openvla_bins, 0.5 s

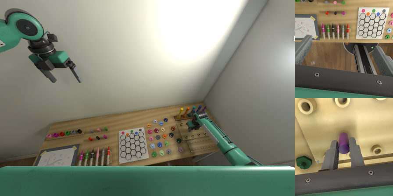R 374 267 892, 0 65 76, 98 -13 11, 19. L -366 -84 469, 0 65 76, 100 0 0, 110. Base. Head 0 49. Camera 901, 0 -65 -76

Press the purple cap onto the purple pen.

169 57 115 128 128 128 21 128 128 128 128 128 128 255 128 128 128 128 128
